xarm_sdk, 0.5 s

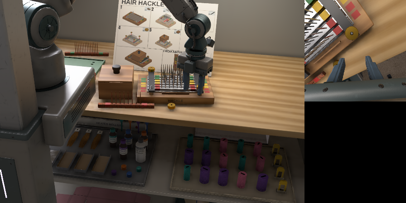R 339 -423 82, 1 0 -100, -42 -91 0, 44. Base. Camera -883 -466 716, 86 13 -49, 16 -99 2
arm.set_servo_cartesian([339.0, -423.2, 82.1, -180.0, -0.4, -24.7])
arm.set_gripper_position(341)
base.move(0.0, 0.0, 0.0)

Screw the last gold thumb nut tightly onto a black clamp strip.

arm.set_servo_cartesian([327.7, -353.0, 59.1, -179.9, 0.0, 13.7])
